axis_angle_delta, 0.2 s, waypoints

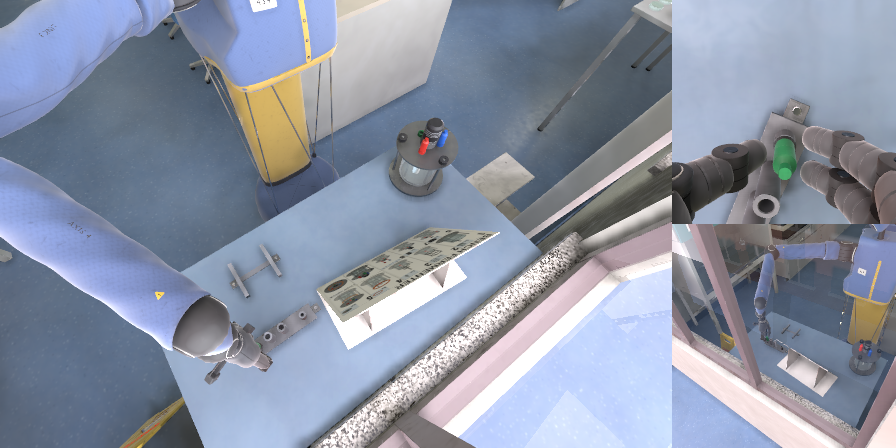R 805 -524 71, 0 0 -100, -94 -35 0, 28, tips 0 -26 176, 15 24 178, -15 25 178. Base. Camera 962 -373 922, -35 24 -90, 55 83 0

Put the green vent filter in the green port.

position: 0.0 0.0 -0.7; rotation: 0.19 -0.86 0.48 0.2; gripper: 2.7; thumb: 0.0 -0.1 0.0; index: 0.0 0.0 0.0; middle: 0.0 0.0 0.0
base: 0.0 0.0 0.0
